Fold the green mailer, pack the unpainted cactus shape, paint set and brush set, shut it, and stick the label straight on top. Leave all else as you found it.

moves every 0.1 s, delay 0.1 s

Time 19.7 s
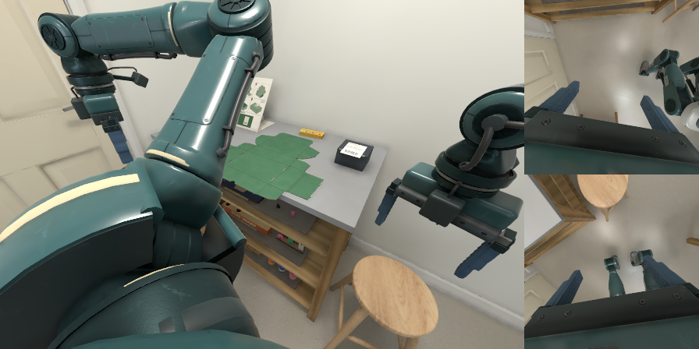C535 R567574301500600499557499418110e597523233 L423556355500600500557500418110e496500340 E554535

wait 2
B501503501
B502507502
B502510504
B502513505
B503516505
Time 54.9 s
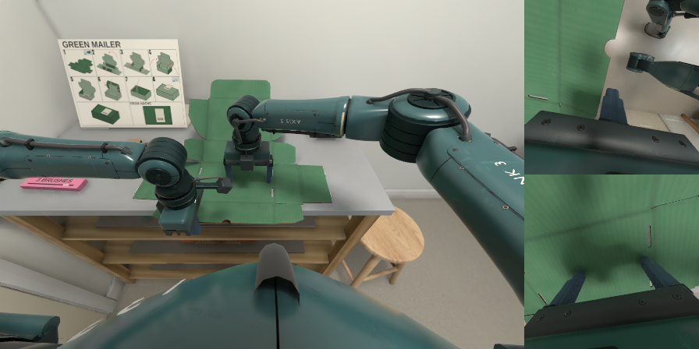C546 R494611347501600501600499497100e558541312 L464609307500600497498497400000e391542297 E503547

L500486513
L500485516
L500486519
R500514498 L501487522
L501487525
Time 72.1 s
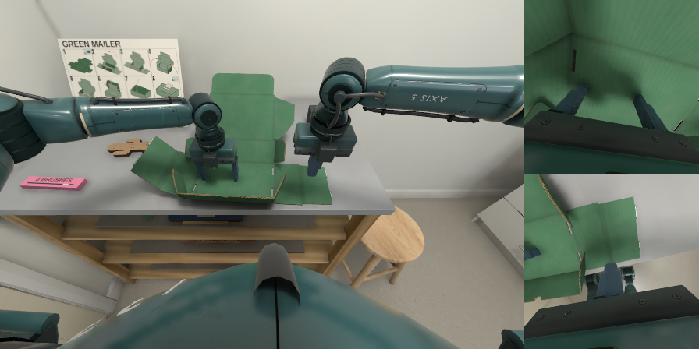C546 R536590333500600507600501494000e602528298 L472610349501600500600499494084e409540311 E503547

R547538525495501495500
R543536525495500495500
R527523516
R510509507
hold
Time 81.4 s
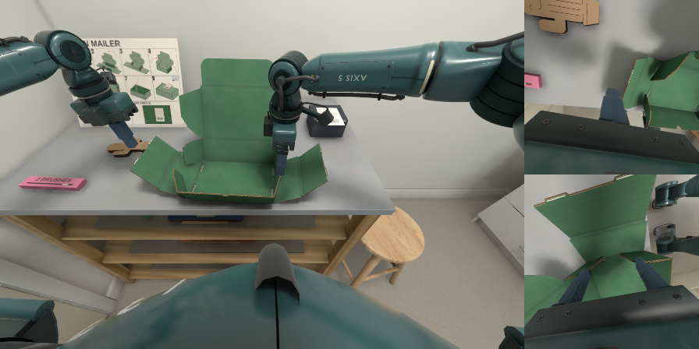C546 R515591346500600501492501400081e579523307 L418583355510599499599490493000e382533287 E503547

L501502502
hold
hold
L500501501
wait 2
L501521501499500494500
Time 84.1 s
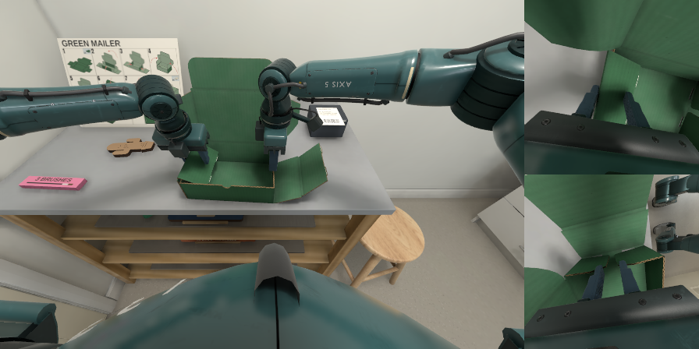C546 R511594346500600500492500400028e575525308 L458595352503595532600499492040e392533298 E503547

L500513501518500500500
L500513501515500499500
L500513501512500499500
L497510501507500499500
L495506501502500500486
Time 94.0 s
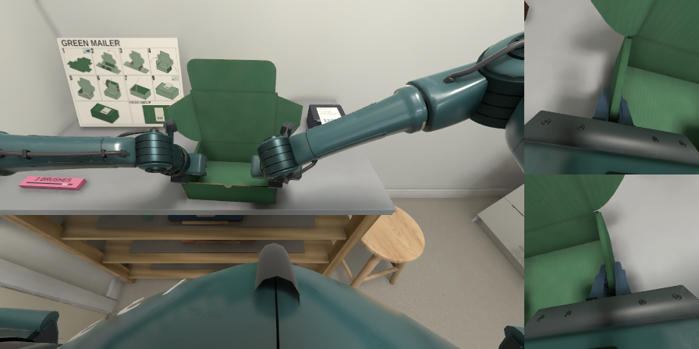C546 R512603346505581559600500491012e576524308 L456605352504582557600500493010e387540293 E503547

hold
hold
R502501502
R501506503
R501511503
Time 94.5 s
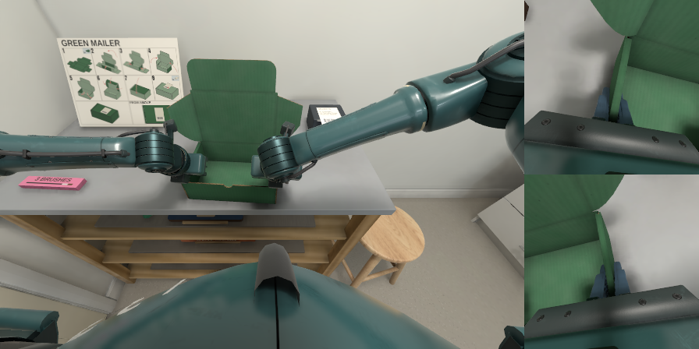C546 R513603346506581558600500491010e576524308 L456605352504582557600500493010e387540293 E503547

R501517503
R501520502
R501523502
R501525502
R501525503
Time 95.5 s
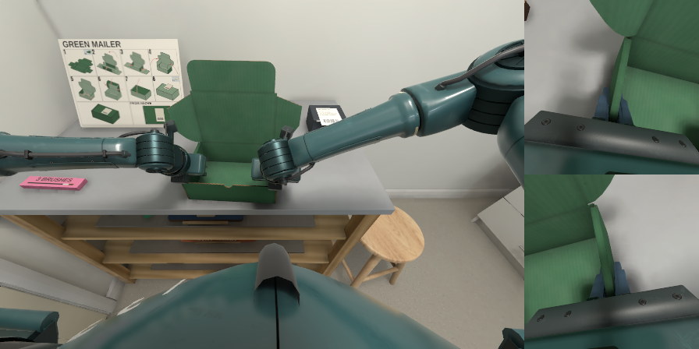C546 R512606346506582556600500490011e576526309 L456605353504582557600500493010e387540294 E503547

R500497504503500498497
R500494505504500498495
R499495505504500499500
hold
hold
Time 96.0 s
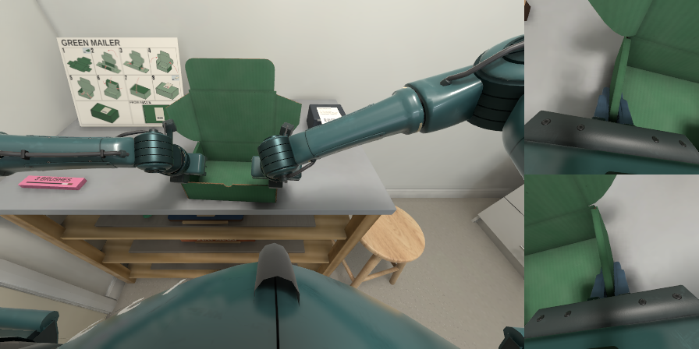C546 R513604346506582557600499492009e576525308 L456605352504582558600500494010e387540293 E503547

R500504502
R500509502
R500512502
R500518501
R500522501
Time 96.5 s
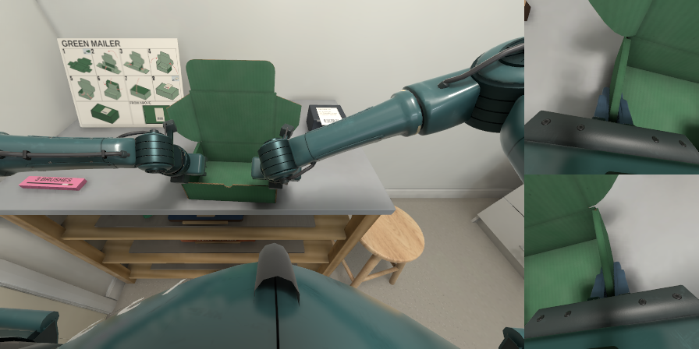C546 R512605347505581558600499492010e576526308 L456605352503582557600500494010e387540293 E503547

R500524501
R500524501
R500524502
hold
hold
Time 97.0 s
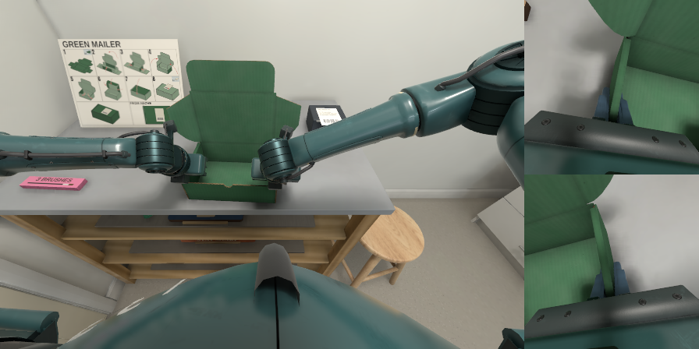C546 R512606347505583556600500491010e576527309 L456605353503582557600501494009e387540294 E503547

hold
hold
R500518504504500498516 L501509502501499501516
R500514505504500497500 L501512502501499502500
R502514505504500493500 L499515502502499507500
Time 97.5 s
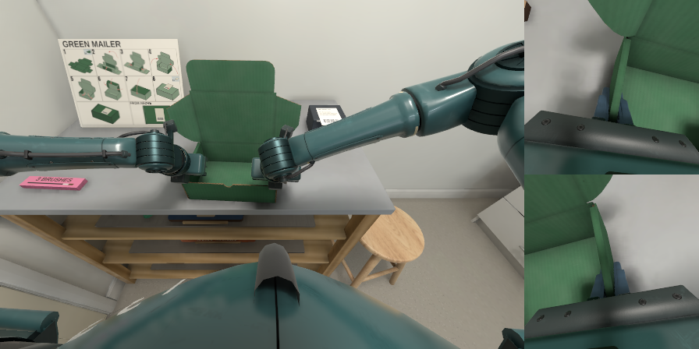C546 R512606347505583555600500491010e576527309 L456605353503582558600501494010e387540294 E503547

R504516505504500488500 L496516502502499511500
R504517505503500489500 L497517502501499510500
R502516504503501493500 L499516502
R499509505504502502500 L503508502502499498500
R495501505504502509500 L506500502502498491500
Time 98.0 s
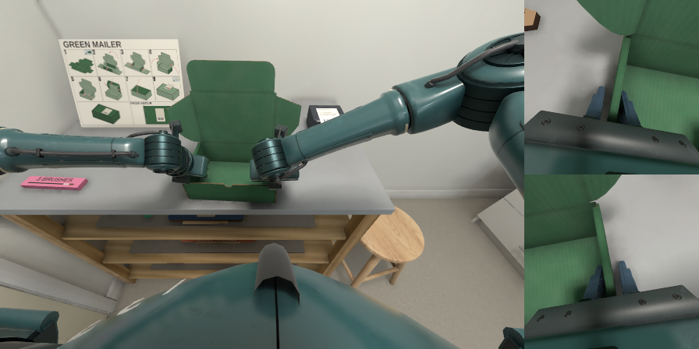C546 R514606347513582556599489493026e572525310 L454605353495582558599511493025e389540297 E503547

R496499505504502508500 L505499503502498492500
L502500503
hold
hold
R500479495e498501500 L499478495e497487496
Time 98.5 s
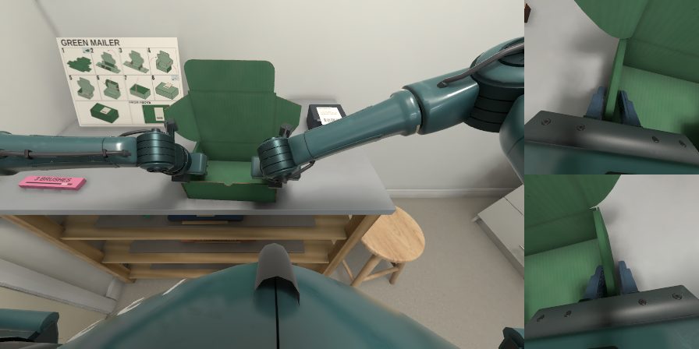C546 R512605347505582558600499492026e576525308 L456604352503582558600501494025e387540293 E503547

R500456488e506470492 L500456488500501500500e493478490
R506445483499505502500e510458486 L503447481498506502500e492475488
R514450482496510504500 L506456477494512504500
R527459482491519507500 L511468476491519507500
R538467481488526509500 L515480475488526509500
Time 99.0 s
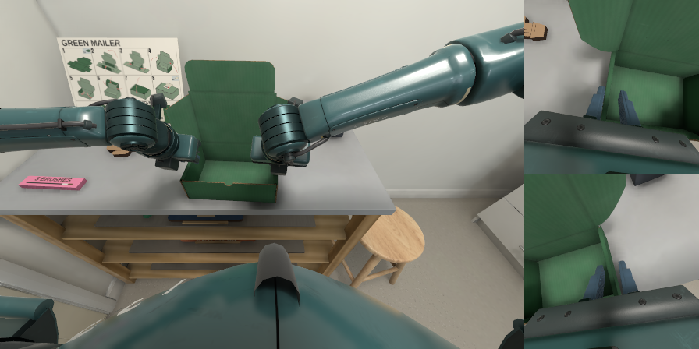C546 R514588342507582557599500487026e581513303 L457587346504582556599503488025e384531289 E503547

R542472479487529510500 L516485474486529510500
R543474480486530511500 L516486473486529510500
R544479481486530511500 L516486473487529509500
R547484482486530511500e541502472 L515486473487529510500e513484510
R549490483486530511500e541506470 L514485473486529510500
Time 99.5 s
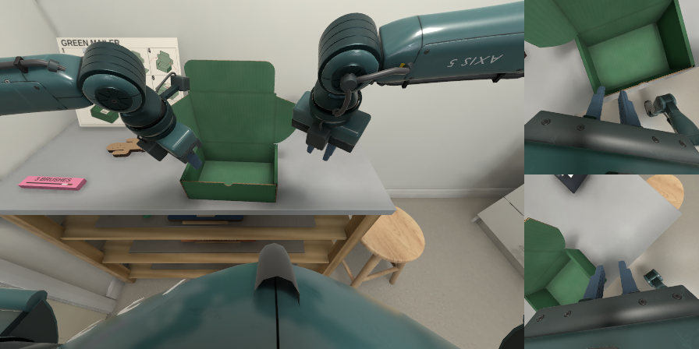C547 R536570330513594530578509438026e600509292 L465576330511595530577511438025e387524291 E503547

R551494484487530511500e541513468 L514485472486529510500
R552498486487530511500e539517466 L513485472486529510500
R548500487487527510500e533517467 L511486475487527509500
R531500492492517506500 L507491485492517506500
R511501497497506502500 L503498494497506502500
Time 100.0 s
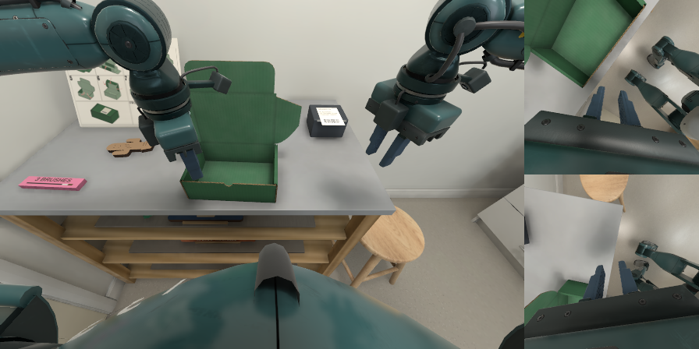C547 R562567321502600502533502406026e621516274 L472568316501600503534502406025e397516298 E503547

R500500500
hold
hold
hold
L499500500
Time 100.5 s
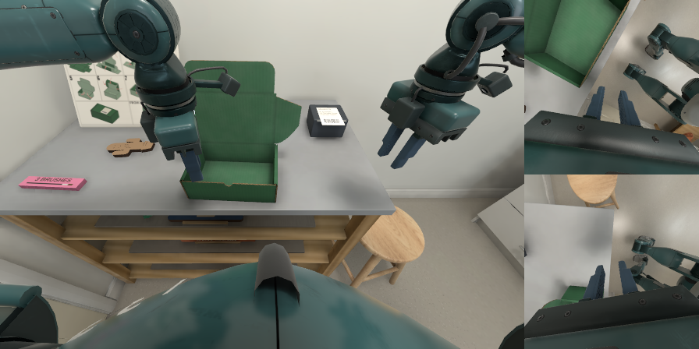C547 R565567321500600500528500404026e622517272 L472567314500600500528500404025e399516299 E503547

hold
hold
hold
B504498501
B514493505
B529485509
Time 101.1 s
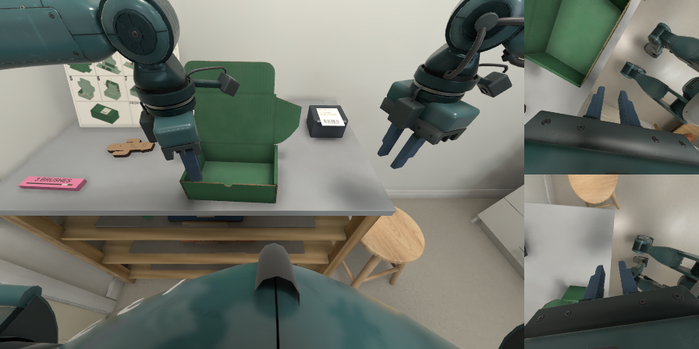C546 R565567321500600500528500404026e622517272 L472567314500600500529500404025e399516299 E503547

B541479513
R501502502 B547476514
B545477514
B537481512
L499500499 B524488508
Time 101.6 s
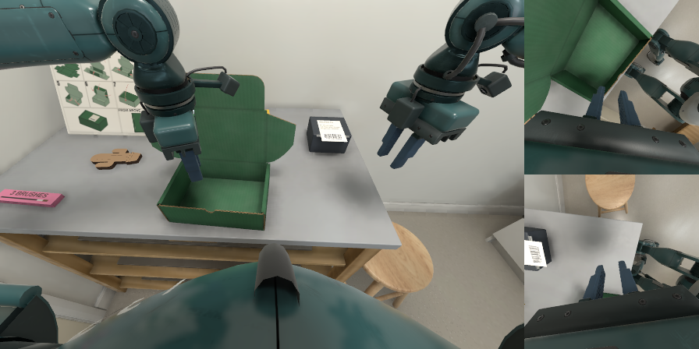C547 R565567320500600500528500404026e621517269 L472567314500600500529500404025e398516297 E503547

hold
hold
hold
hold
hold
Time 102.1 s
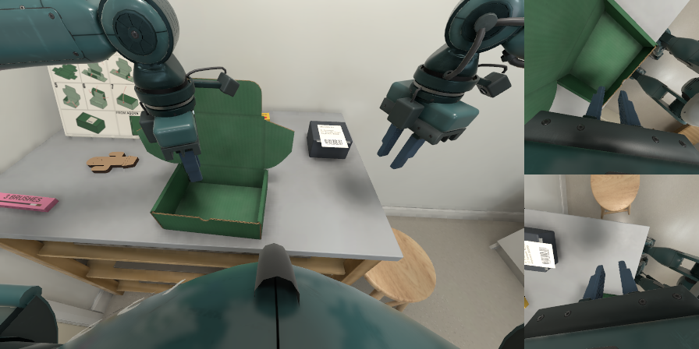C546 R565567321500600500528500404026e622517272 L472567314500600500529500404025e399516299 E503547

hold
L475500500500502500540
L449500500500504500540
L437500500500504500540
L439500499500504500540
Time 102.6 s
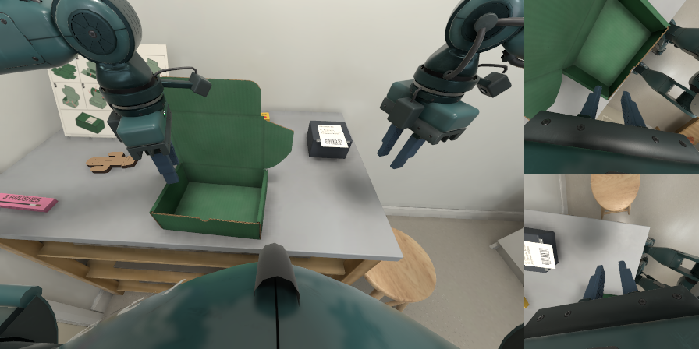C547 R565567321500600500528500404026e622517272 L459567315500600500525500403040e390519292 E503547

L439501500500504500540e466519453
L438502503500504500540e473518455
L440505510499505501540e480519464
L444509518499505501538e488516475
L449513529500505501500e493510485
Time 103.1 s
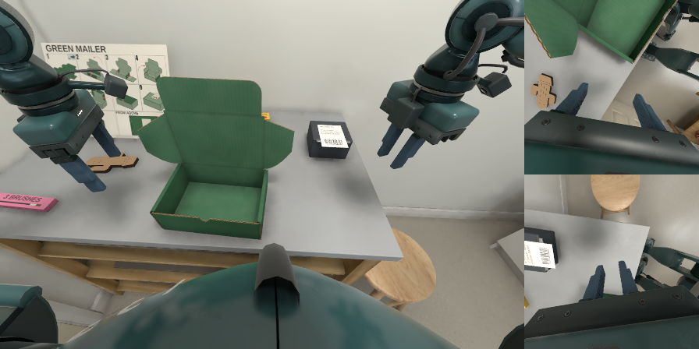C546 R565567321500600500528500404026e622517272 L427569318500600500517500402085e373530270 E503547

L455517537500504501500e499504499
L459519542500504501500
L462521545500504501500
L462521546501505500500
L463521546501505500500
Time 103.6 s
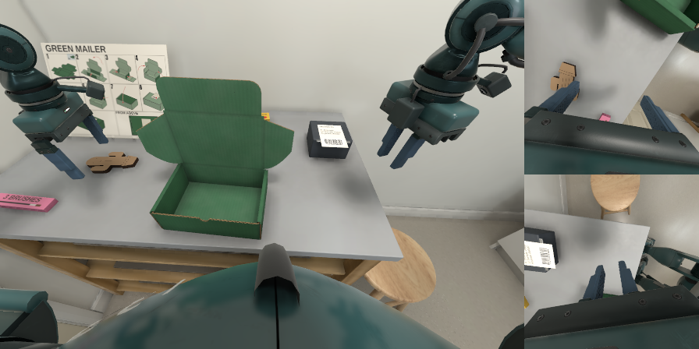C547 R565567321500600500528500404026e622517272 L404578338500600499510499400110e373533270 E503547

L463520545501504501500
L463520546501504501500
L464520545501504501500
L467519542501504501500e526501539
L479513529e520502527
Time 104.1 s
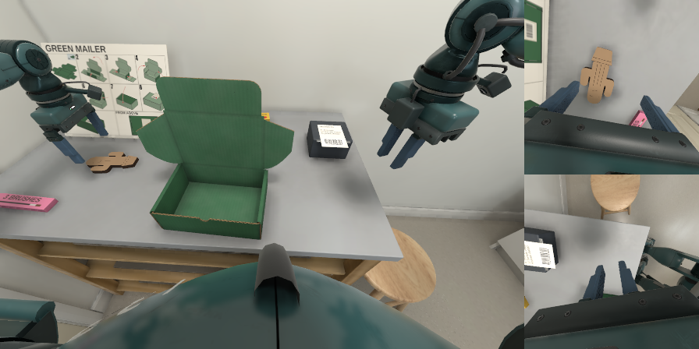C547 R565567321500600500528500404026e622517272 L385588361501600499502499400110e381534285 E503547

L492504514e509502511
Le502500503
hold
hold
hold
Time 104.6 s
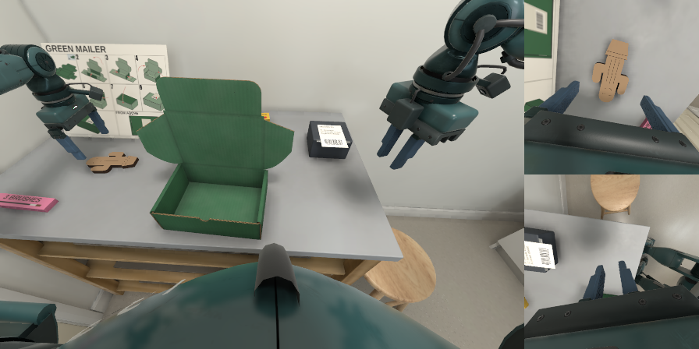C547 R565567321500600500528500404026e622517272 L381591367500600500501500400110e386534292 E503547

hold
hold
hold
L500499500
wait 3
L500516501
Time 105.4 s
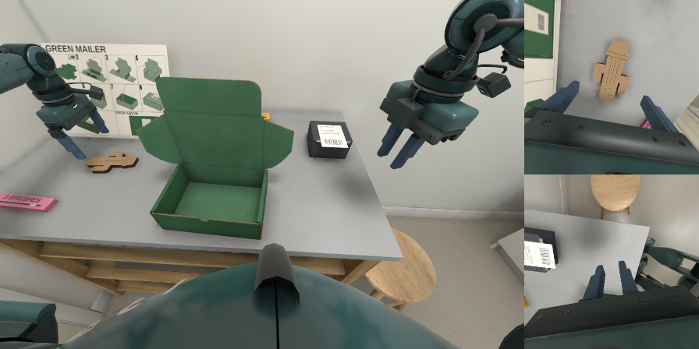C547 R565567321500600500528500404026e622517272 L381591367500600500501500400110e386534292 E503547

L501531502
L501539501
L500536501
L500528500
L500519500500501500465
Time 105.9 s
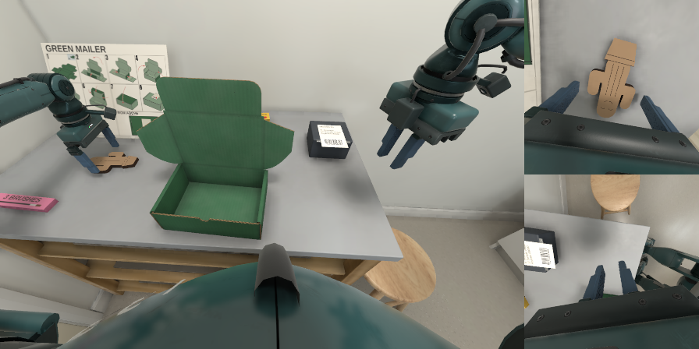C547 R565567321500600500528500404026e622517272 L382605367500600500501500400110e387540293 E503547

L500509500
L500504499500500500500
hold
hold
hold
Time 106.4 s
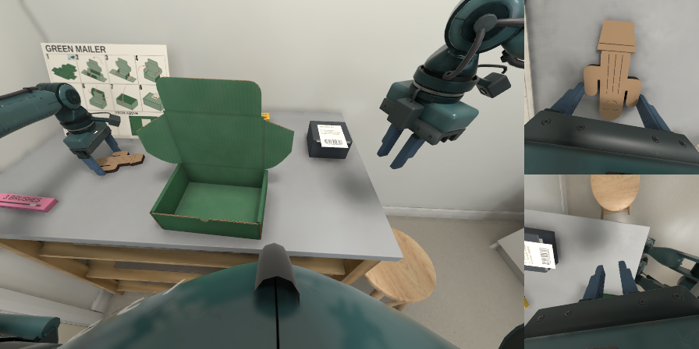C547 R565567321500600500528500404026e622517272 L382610367500600500500500400090e387542293 E503547

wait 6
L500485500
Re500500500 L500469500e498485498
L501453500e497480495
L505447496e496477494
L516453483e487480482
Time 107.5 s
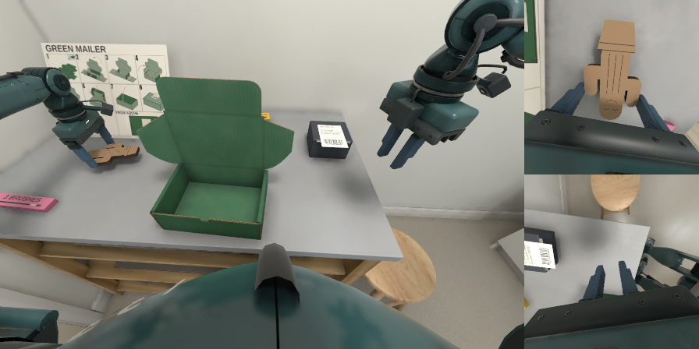C547 R565567321500600500528500404026e622517272 L382599367500600500500500400089e386538292 E503547

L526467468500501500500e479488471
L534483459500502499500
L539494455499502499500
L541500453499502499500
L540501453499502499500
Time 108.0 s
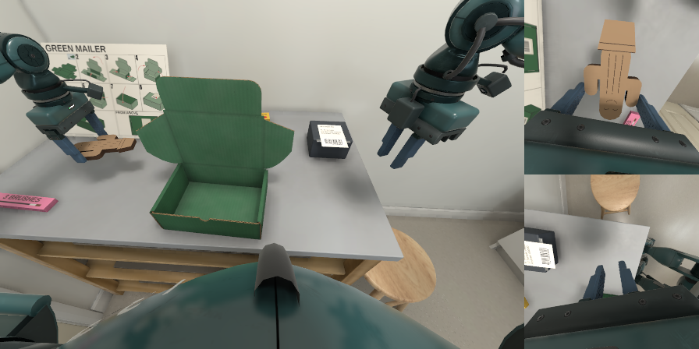C546 R565567321500600500528500404026e622517272 L393583353500600501498501400089e377532278 E503547

L539500453500502499500
L540500454500502499500
L543501456499502499500
L546501461499502500500
L552502470499502500500
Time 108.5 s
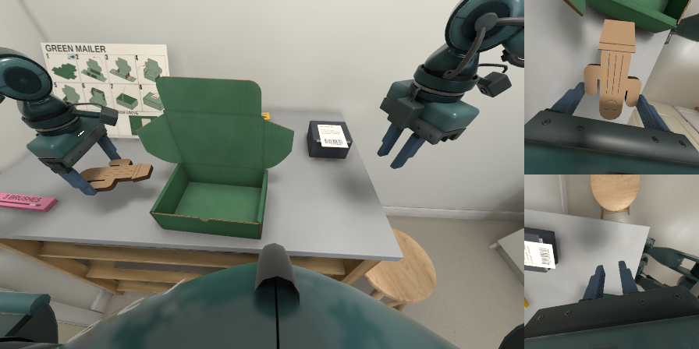C546 R565567321500600500528500404026e622517272 L414583328500600501495501400089e371535265 E503547

L557503482499502499500e512489529
L561504495499502499500e520484543
L562504504500502499500
L562505507500502499500
L561504508500502499500
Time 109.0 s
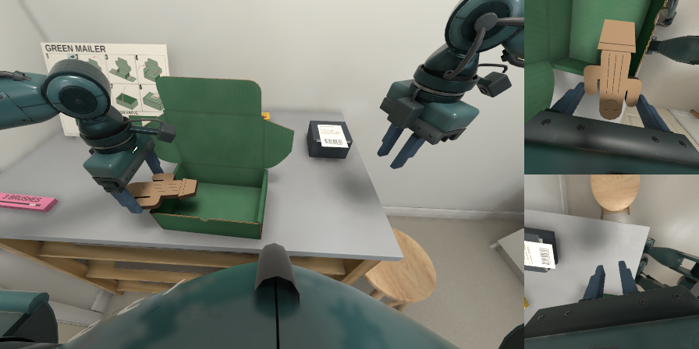C547 R565567321500600500528500404026e622517272 L445585318499600500491500400089e379530282 E503547

L562504509500502499500
L558504508500502499500e546493541
L537503505
hold
hold
